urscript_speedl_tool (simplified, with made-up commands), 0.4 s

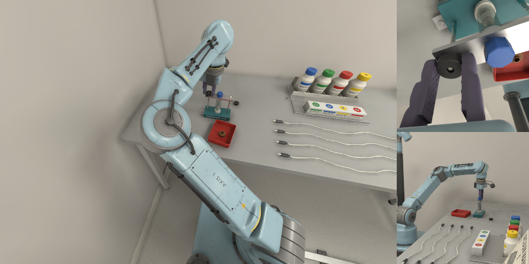R 55 366 485, 0 100 0, 94 0 -35, 24. Camera 490, 0 79 61, 100 0 0

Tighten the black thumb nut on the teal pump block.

speedl(in_tool([-0.001, 0.001, 0.000, 0.00, 0.00, 0.00]), a=5)
rq_move(116)
